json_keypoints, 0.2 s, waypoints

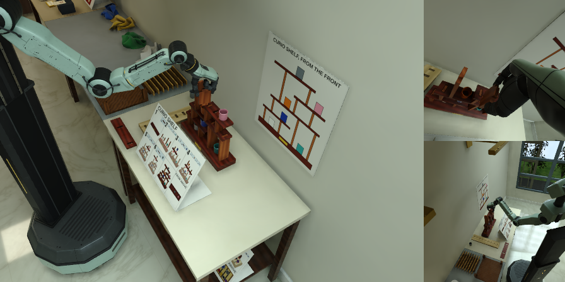R 680 371 1155, 0 -1 -100, 74 68 -1, 32, tips 19 21 149, 20 90 150, 8 54 76, -13 52 67. Base. Camera 1157 -763 2111, -25 65 -72, 92 39 4
{"arm": {"points": [680.5, 372.4, 1275.3, 661.0, 353.7, 1155.6, 699.2, 388.9, 1155.1], "thumb": [19.3, 20.6, 148.7], "index": [20.0, 89.6, 150.2], "middle": [8.2, 53.7, 75.8], "ring": [-13.4, 52.2, 67.4]}, "base": [0.0, 0.0, 0.000]}

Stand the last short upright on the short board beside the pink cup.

{"arm": {"points": [713.3, 371.4, 1276.2, 701.6, 357.5, 1156.1, 725.2, 385.8, 1156.2], "thumb": [20.7, 42.4, 144.7], "index": [22.6, 67.9, 146.0], "middle": [8.2, 53.8, 75.7], "ring": [-13.3, 52.2, 67.4]}}
